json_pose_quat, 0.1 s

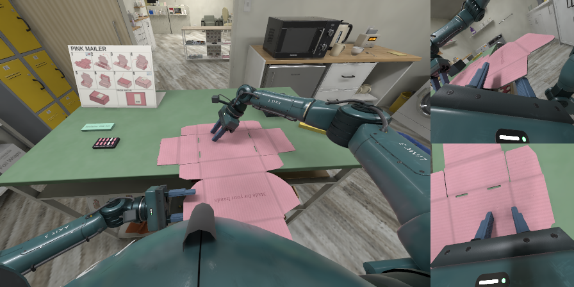R 567 -36 878, -4 56 -83, 100 7 0, 40. L 281 47 873, 4 -100 0, -71 -3 -70, 55. Base. Head -4 45. Camera 109 -6 1289, 70 -5 -71, -7 -100 0
{"right": {"position": [0.567, -0.036, 0.878], "rotation": [0.215, -0.652, -0.699, -0.203], "gripper": 0.040}, "left": {"position": [0.281, 0.047, 0.873], "rotation": [0.263, 0.286, -0.646, 0.657], "gripper": 0.055}, "base": [0.000, 0.000, 0.000], "head": [-0.074, 0.792]}

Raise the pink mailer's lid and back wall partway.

{"right": {"position": [0.567, -0.036, 0.871], "rotation": [0.212, -0.653, -0.700, -0.199]}, "left": {"position": [0.288, 0.048, 0.905], "rotation": [0.260, 0.283, -0.647, 0.659]}}
